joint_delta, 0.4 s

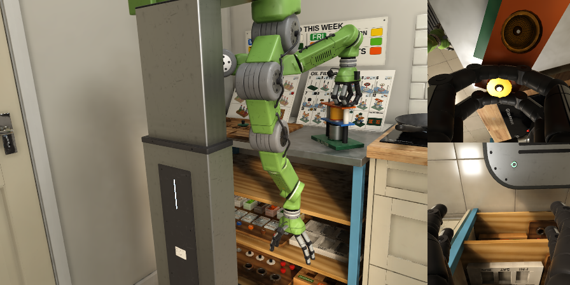R joints -8 -45 53 37 14 -52 -68, 211 -181 514, 0 0 -100, 0 100 0, 126, tips 18 -74 147, 18 74 147, -18 74 147, -18 -74 147. L joints -48 63 7 43 60 -148 -91, 493 -261 1020, 0 0 -100, 95 -32 0, 0, tips 19 4 130, 18 -5 130, -18 -3 131, -18 6 131. Torso joints 701. Base. Camera -815 -719 1247, 73 63 -25, 64 -76 -6

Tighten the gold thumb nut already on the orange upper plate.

R501501500500500499499500i500500500 L501515462526509488197500t500491493i500517488m500516488r500482487 B500500500
